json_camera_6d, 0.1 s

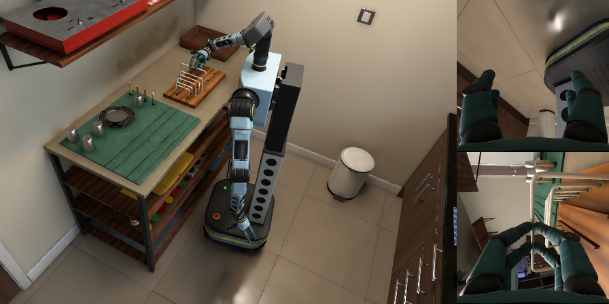R -208 -511 2039, -45 73 -51, 0 57 82, 0, tips 19 -8 131, 19 9 131, -19 8 131, -19 -8 131. L 94 442 1885, 22 69 69, -55 -49 67, 112, tips 19 66 131, 19 -66 131, -19 -66 131, -19 66 131. Base. Camera 2128, 10 -69 -72
{"right": {"position": [-0.208, -0.511, 2.039], "rotation": [-0.893, -0.371, 0.256, -0.004, 0.575, 0.818], "gripper": 0.000, "thumb": [0.019, -0.008, 0.131], "index": [0.019, 0.009, 0.131], "middle": [-0.019, 0.008, 0.131], "ring": [-0.019, -0.008, 0.131]}, "left": {"position": [0.094, 0.442, 1.885], "rotation": [-0.806, 0.528, -0.267, -0.548, -0.495, 0.675], "gripper": 0.112, "thumb": [0.019, 0.066, 0.131], "index": [0.019, -0.066, 0.131], "middle": [-0.019, -0.066, 0.131], "ring": [-0.019, 0.066, 0.131]}, "base": [0.000, 0.000, 0.000]}

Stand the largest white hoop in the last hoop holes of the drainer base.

{"right": {"position": [-0.208, -0.510, 2.040], "rotation": [-0.897, -0.362, 0.254, 0.011, 0.556, 0.831], "gripper": 0.000, "thumb": [0.019, 0.003, 0.127], "index": [0.019, -0.009, 0.122], "middle": [-0.019, -0.009, 0.122], "ring": [-0.019, 0.007, 0.123]}, "left": {"position": [0.094, 0.443, 1.885], "rotation": [-0.806, 0.529, -0.267, -0.548, -0.495, 0.675], "gripper": 0.112, "thumb": [0.019, 0.066, 0.131], "index": [0.019, -0.066, 0.131], "middle": [-0.019, -0.066, 0.131], "ring": [-0.019, 0.066, 0.131]}, "base": [0.000, 0.000, 0.000]}
